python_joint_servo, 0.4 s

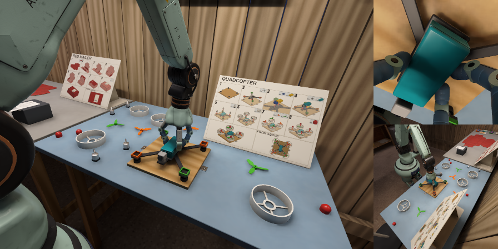R joints 11 22 116 7 36 74, 391 -74 60, -5 4 -100, 0 -100 -4, 39, tips 0 -39 146, 16 17 143, -12 16 143. Torso joints 218. Base. Camera -82 -297 406, 83 33 -45, 40 -92 7
arm.servo_j([0.195, 0.378, 2.019, 0.114, 0.630, 1.283])
arm.gripper.move(0.039)
arm.move_thumb(0.000, -0.039, 0.146)
arm.move_index(0.016, 0.017, 0.143)
arm.move_middle(-0.012, 0.016, 0.143)
torso.move(0.218)
base.move(0.000, 0.000, 0.000)

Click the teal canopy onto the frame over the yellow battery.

arm.servo_j([0.193, 0.352, 2.022, 0.103, 0.653, 1.292])
arm.gripper.move(0.066)
arm.move_thumb(0.000, -0.051, 0.146)
arm.move_index(0.035, 0.024, 0.145)
arm.move_middle(-0.034, 0.025, 0.145)
